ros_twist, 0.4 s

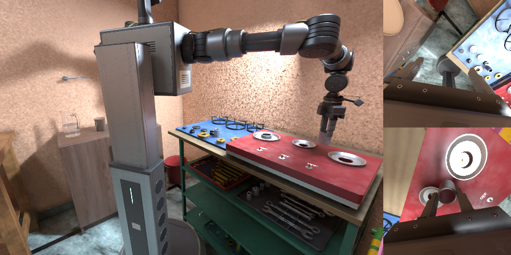R 213 -765 173, 0 0 -100, -98 -19 0, 44. L 584 187 392, 0 0 -100, 0 -100 0, 110. Base. Camera -677 -492 436, 89 36 -30, 37 -93 -2

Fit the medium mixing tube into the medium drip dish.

right_twist: {linear: {x: -0.111, y: -0.129, z: -0.046}, angular: {x: 0.00, y: 0.00, z: 0.00}}
right_gripper: {position: 0.034}
left_twist: {linear: {x: 0.000, y: 0.000, z: 0.000}, angular: {x: 0.00, y: 0.00, z: 0.00}}
left_gripper: {position: 0.110}
cmd_vel: {linear: {x: 0.000, y: 0.000}, angular: {z: 0.000}}
